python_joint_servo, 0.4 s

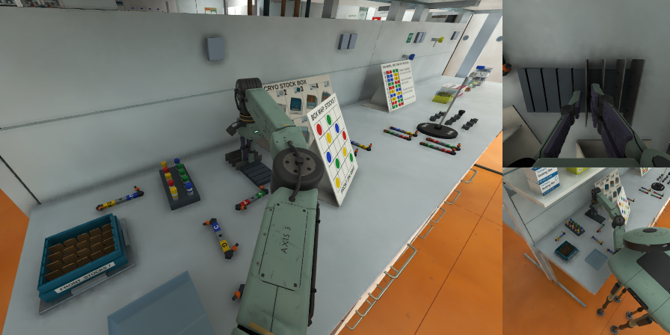R joints 45 103 -85 44 -85 103 -103, 847 -258 48, 0 0 -100, 97 22 0, 15. Torso joints 605. Base. Camera 238 -32 452, 76 -30 -57, -36 -93 0
arm.servo_j([0.793, 1.800, -1.476, 0.774, -1.476, 1.798, -1.794])
arm.gripper.move(0.015)
torso.move(0.605)
base.move(0.000, 0.000, 0.000)

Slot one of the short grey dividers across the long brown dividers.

arm.gripper.move(0.000)
